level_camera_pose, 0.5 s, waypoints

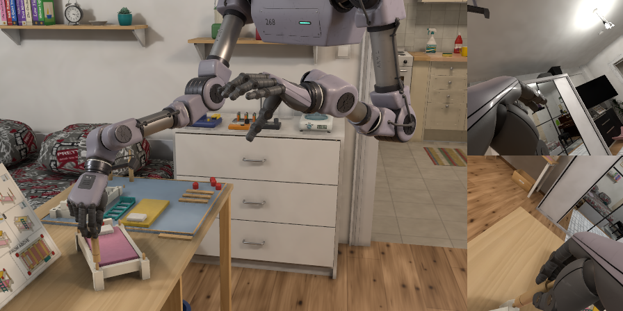R -334 522 1132, -3 100 0, -20 -1 -98, 10, tips 15 34 124, 21 58 125, 5 59 125, -12 43 56, -28 40 51. L 10 202 961, -77 54 -33, 41 82 39, 96, tips 15 12 123, 26 -105 124, 5 -106 125, -16 -106 122, -40 -102 103. Base. Camera 679, 0 28 96, 100 0 0
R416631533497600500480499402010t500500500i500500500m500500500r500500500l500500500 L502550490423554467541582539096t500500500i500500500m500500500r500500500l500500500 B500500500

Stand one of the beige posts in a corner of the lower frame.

R416635533496600500480499402000t502517494i499492497m500491496l500499501 L503550490
